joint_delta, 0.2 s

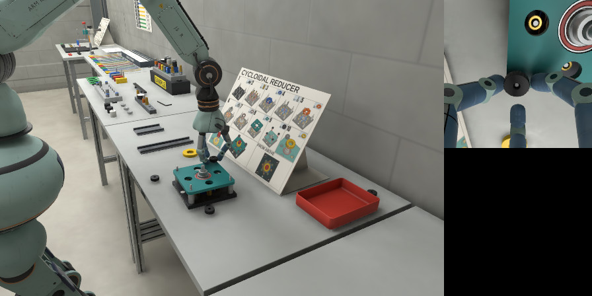R joints 30 45 98 4 32 -170, 451 -271 867, 2 -1 -100, -73 69 -2, 33, tips 0 -24 146, 22 11 146, -22 13 147. Torso joints 318. Base. Camera -131 -946 1305, 62 67 -42, 73 -68 0

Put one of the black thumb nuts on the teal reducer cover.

R503498504500498515494t500499501i497499501m504498500 B500500500
